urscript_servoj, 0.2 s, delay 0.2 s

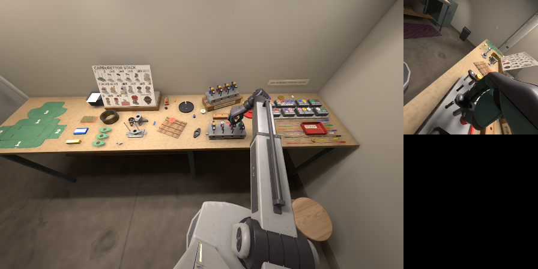R joints -8 88 186 37 -98 -103, 649 191 986, -1 1 -100, -39 92 1, 19, tips 15 30 122, 24 64 123, 6 64 123, -8 29 64, -17 31 56. Torso joints 709. Base. Camera 22 196 1678, 54 19 -82, 34 -94 0
servoj([-0.1382, 1.5342, 0.186, 0.6390, -1.7081, -1.7973])
rq_move(203)
set_thumb([0.015, 0.030, 0.122])
set_index([0.024, 0.064, 0.123])
set_middle([0.006, 0.064, 0.123])
set_ring([-0.008, 0.029, 0.064])
set_little([-0.017, 0.031, 0.056])
set_torso([0.709])
set_base([0.000, 0.000, 0.0000])

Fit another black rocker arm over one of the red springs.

servoj([-0.1386, 1.5221, 0.187, 0.6376, -1.6976, -1.8039])
rq_move(244)
set_thumb([0.017, 0.046, 0.116])
set_index([0.023, 0.055, 0.121])
set_middle([0.006, 0.057, 0.120])
set_ring([-0.008, 0.029, 0.063])
set_little([-0.016, 0.030, 0.057])
